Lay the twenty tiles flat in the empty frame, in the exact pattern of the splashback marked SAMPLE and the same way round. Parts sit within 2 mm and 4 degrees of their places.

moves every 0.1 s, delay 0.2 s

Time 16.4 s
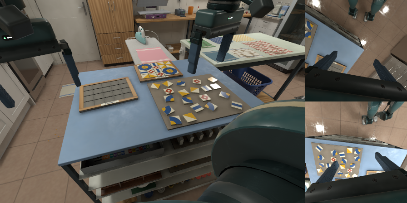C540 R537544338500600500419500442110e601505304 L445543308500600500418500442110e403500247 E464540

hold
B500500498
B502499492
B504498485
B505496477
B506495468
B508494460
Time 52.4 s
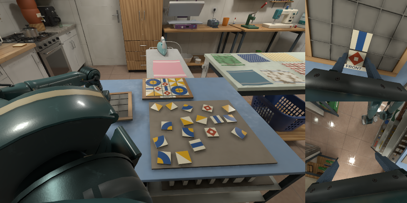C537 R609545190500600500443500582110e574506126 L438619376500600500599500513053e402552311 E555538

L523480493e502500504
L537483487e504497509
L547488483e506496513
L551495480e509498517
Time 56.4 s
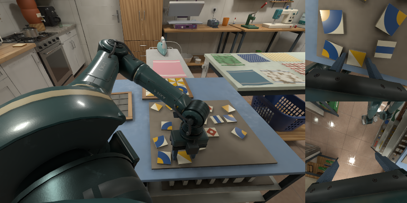C537 R609545190500600500443500582110e574506126 L529619320499600500599501512055e469538356 E555538

L500499500
L499491501500501500500
L496482503500502500500e490492499
L483479513500507500500e469493497
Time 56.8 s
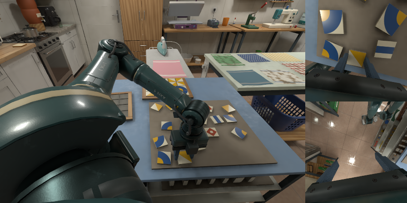C537 R609545190500600500443500582110e574506126 L529619320499600500599501512047e469538356 E555538

L469482524500512500500e447498493
L458488530499515500500e434506486
L454493532500516500500
L453497532500518500500
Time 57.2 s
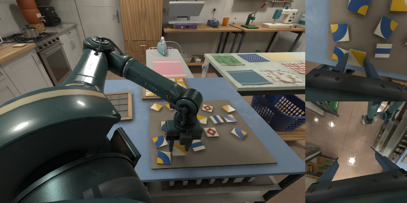C537 R609545190500600500443500582110e574506126 L524612324500600500600500504047e456536354 E555538

L453499532500519500500
L451500531500519501500
L450500530500519501500e454518462
L451500528500519500500e461518461
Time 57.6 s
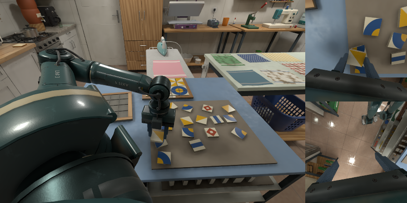C537 R609545190500600500443500582110e574506125 L503610339501600500597499477047e429543343 E555538

L451500527500519500500e466516461
L450500525500520500500e472511463
L449500525500520500500e477506466
L448500523500520500500e481505468
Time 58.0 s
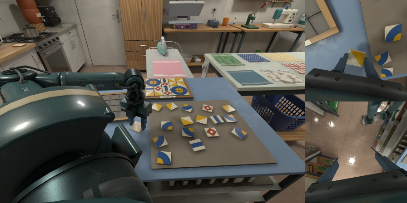C537 R609545190500600500443500582110e574506125 L482610351500600500588500452047e411550327 E555538

L448500522500521500500e485502472
L448500520500521500500e487501474
L448500518500521500500e490500478
L448500516500520500500e492499481
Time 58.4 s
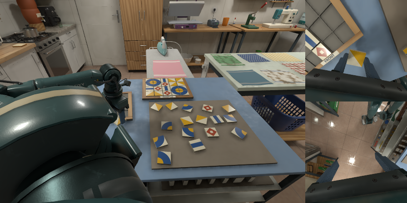C537 R609545190500600500443500582110e574506126 L461610361501600500571500429047e403552313 E555538

L448500515500520500500e493500482
L449500513500520500500
L449501511500521500500
L451503509500520500500
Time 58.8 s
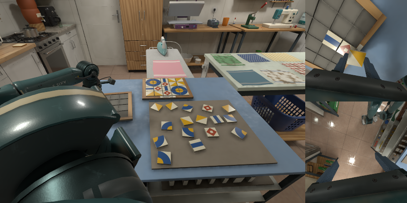C537 R609545190500600500443500582110e574506126 L438610368501600500548500412047e399552304 E555538

L454506507500518500500e498501493
L466510505500514500500
L480512502500508500500
L491508501500504501500
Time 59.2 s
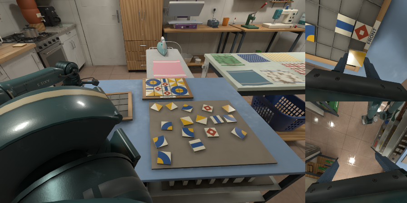C537 R609545190500600500443500582110e574506126 L417611372501600500521500402047e397551300 E555538

hold
hold
hold
hold
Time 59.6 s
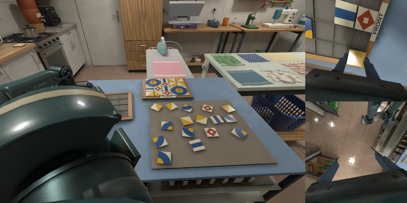C537 R609545190500600500443500582110e574506125 L412615373500600500514500401047e397552300 E555538

hold
L500500499
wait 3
L500503500
L501507500
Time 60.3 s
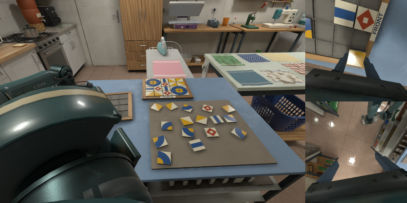C537 R609545190500600500443500582110e574506125 L412615373500600500514500401047e397552300 E555538

L501508500
L500507500
L500505500
L500503500
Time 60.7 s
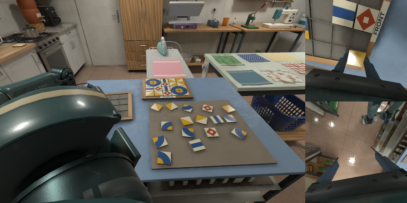C537 R609545190500600500443500582110e574506125 L412617373500600500514500401047e398552300 E555538

hold
L500501500
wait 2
L500501500500500500510
L500501500500500500506
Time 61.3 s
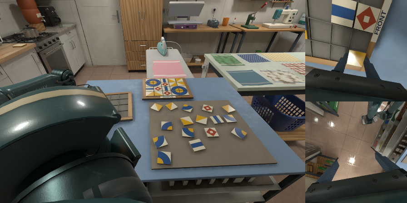C537 R609545190500600500443500582110e574506126 L412618373500600500514500401047e398552300 E555538

hold
hold
L502495500500499500506
L504487500
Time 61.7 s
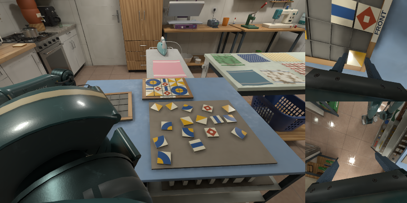C537 R609545190500600500443500582110e574506125 L412619373500600500514500401053e398552300 E555538

L514482501e500498501
L530482501e502499507
L545486502500499500500e504499513
L552491502e506499518
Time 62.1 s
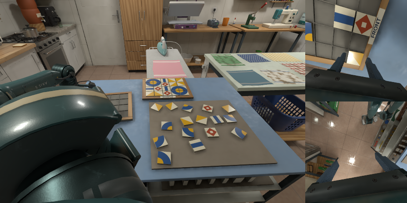C537 R609545190500600500443500582110e574506126 L416613373500600500515500401059e398551300 E555538

L555496502500499500500e508499522
L556499501500499500500e511500526
L556500501500498500500
L554500500
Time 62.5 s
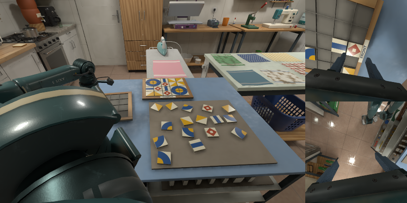C537 R609545190500600500443500582110e574506126 L438610373500600500516500401059e400551307 E555538

L555501499
L555500499500499500500e521495533
L556500499500498500500e524494534
L556500499e529493535
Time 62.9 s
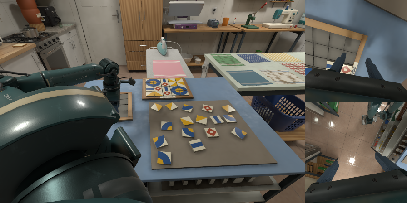C537 R609545190500600500443500582110e574506125 L462610373500600500518500402059e406549320 E555538

L555500498500499499500
L556499498500498499500
L555501497500498500500
L555501496
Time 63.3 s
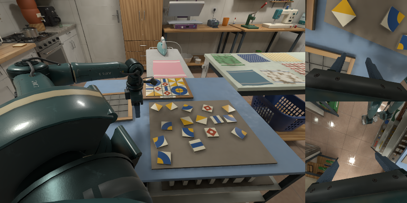C537 R609545190500600500443500582110e574506125 L485610372500600500520500402059e418546335 E555538

L555500496501499500500
L555499496
L556500496500499499500
L555501495500498499500e552490516
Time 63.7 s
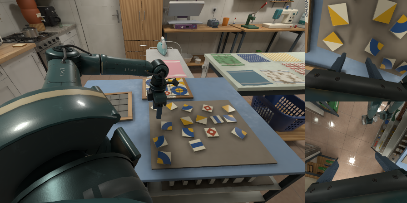C537 R609545190500600500443500582110e574506125 L509610371500600500522500402059e436541347 E555538

L554503495
L551505495501499500500
L541511494500499500500
L527513497
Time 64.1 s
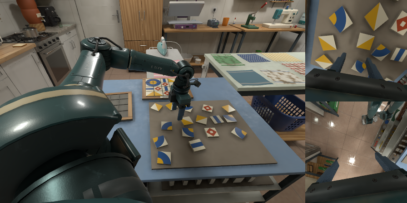C537 R609545190500600500443500582110e574506126 L532611368500600500524500403059e458537354 E555538

L513512498
L504506499
hold
hold
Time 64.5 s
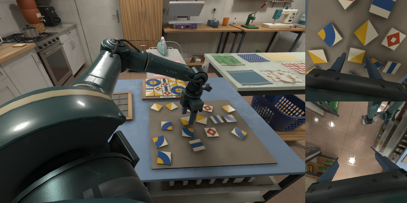C537 R609545190500600500443500582110e574506125 L542616367500600500525500403059e471538356 E555538

hold
L500506500500501500500
L499511500500502500500
L499510500
L500506500
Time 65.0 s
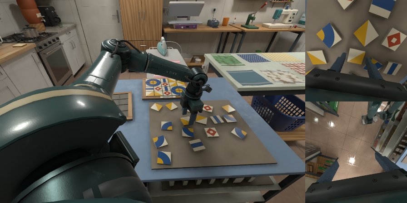C537 R609545190500600500443500582110e574506126 L542617367500600500524500403059e471538356 E555538

hold
hold
L500500500500500500480
hold
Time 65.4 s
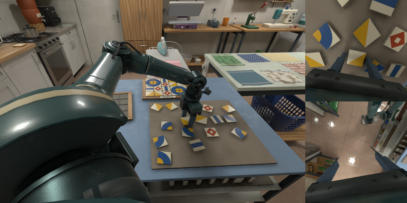C537 R609545190500600500443500582110e574506125 L542619367500600500523500403059e472539356 E555538

hold
hold
hold
hold
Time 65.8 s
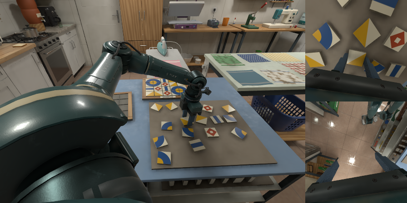C537 R609545190500600500443500582110e574506125 L542619367500600500523500403048e472539356 E555538

L500498500
L499491500
L495483501
L480480503
L463481504500501500500
L451486505
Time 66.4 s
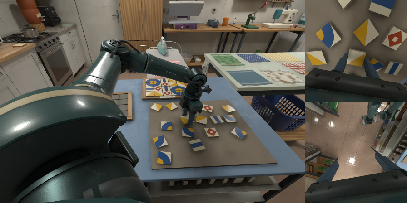C537 R609545190500600500443500582110e574506125 L541616367500600500523500403047e470538356 E555538

L447493505500501500500
L446498505
L446499505499502501500
L444500505
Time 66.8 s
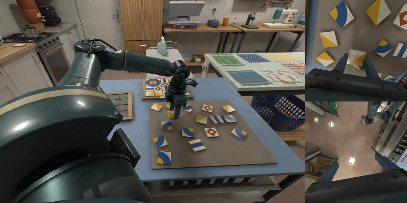C537 R609545190500600500443500582110e574506125 L522610369501600501522500402047e451538353 E555538

L445500504500502500500
L444500504
L445500504499501500500e459515468
L445500503499501501500e462515467
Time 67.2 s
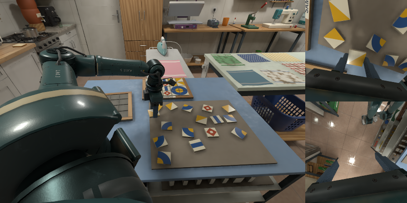C537 R609545190500600500443500582110e574506125 L499610371501600500520500402047e430542344 E555538

L446500503e466514466
L444500503500501501500
L445500503500502500500
L445500502
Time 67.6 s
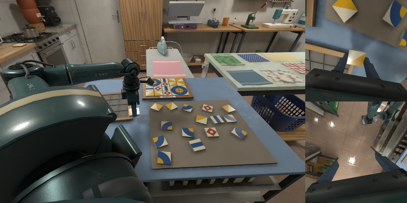C537 R609545190500600500443500582110e574506125 L476610373500600500518500402047e414547330 E555538

L445500502500501500500e481507468
L445500502500501500500e484506470
L445501502500501500500e487504473
L447503501500502500500e490502477
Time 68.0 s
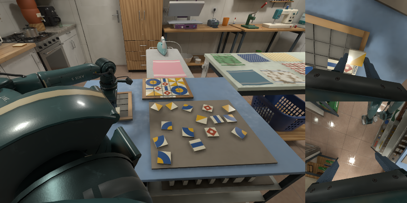C537 R609544190500600500443500582110e574506126 L453610374501600500516500401047e404550316 E555538

L452506500e492502480
L465510500e495501487
L480512500e498502494
L491508500
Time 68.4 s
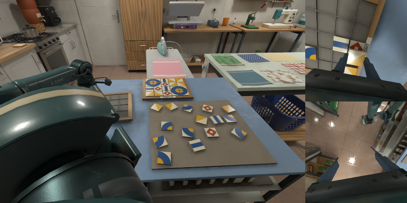C537 R609545190500600500443500582110e574506125 L430611374501600500514500401047e400552306 E555538

L498503501
hold
hold
L500503500499501500500
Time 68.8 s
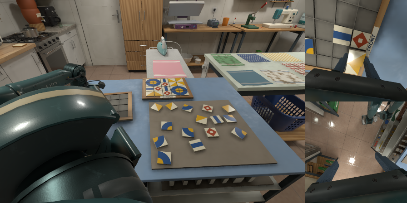C537 R609545190500600500443500582110e574506125 L425615375501600501514500401047e399552304 E555538

L500506500
L500507500
L500507500
L500505499
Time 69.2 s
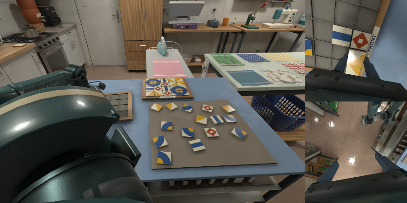C537 R609545190500600500443500582110e574506125 L425616375501600500513499401047e399552305 E555538

L500503500
L500502500
hold
hold
L500500500
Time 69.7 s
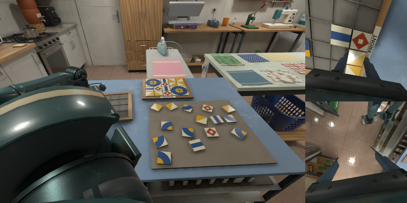C537 R609545190500600500443500582110e574506126 L425618375501600500513500401047e399553305 E555538

hold
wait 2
L500501501500500500510
L500501501500500500506
L500500500
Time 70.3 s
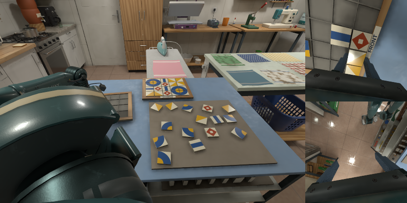C537 R609545190500600500443500582110e574506126 L425618374501600500513500401047e399553305 E555538

hold
L501497499500500500506
L503490500
L511484500
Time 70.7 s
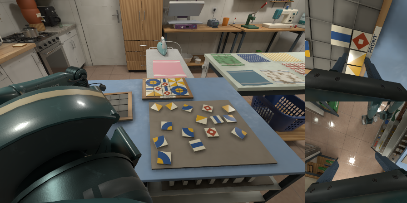C537 R609545190500600500443500582110e574506125 L425618375501600500513500401053e399553305 E555538

L528483499
L543485499e506499515
L552490499e509500521
L554496499500499501500e511499524
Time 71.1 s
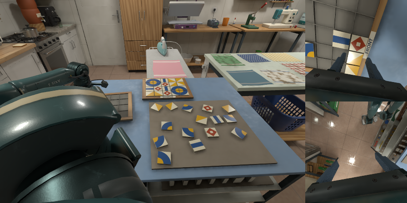C537 R609545190500600500443500582110e574506126 L430613374501600500513500401059e400551306 E555538

L555499498e515497529
L555500498500499500500e517496530
L555500498e520493532
L556500499e523492533
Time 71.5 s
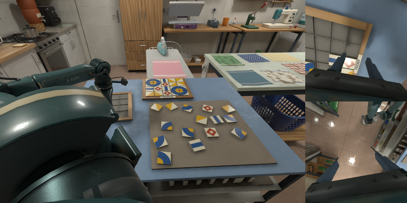C537 R609545190500600500443500582110e574506125 L453610374500600500514500401059e405550317 E555538

L555500498500499500500e529491535
L555500499501499500500e532491534
L555500499
L555500499
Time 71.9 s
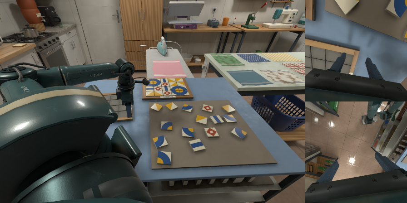C537 R609545190500600500443500582110e574506125 L476610373500600500515500401059e415547331 E555538

L556500498500499499500
L555500498
L555500498
L555500499
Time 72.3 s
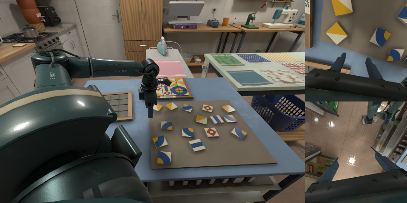C537 R609545190500600500443500582110e574506125 L500610372500600500516500401059e431542345 E555538

L555500499500499500500
L556500498e556492513
L555500498e554492508
L555500499501500499500
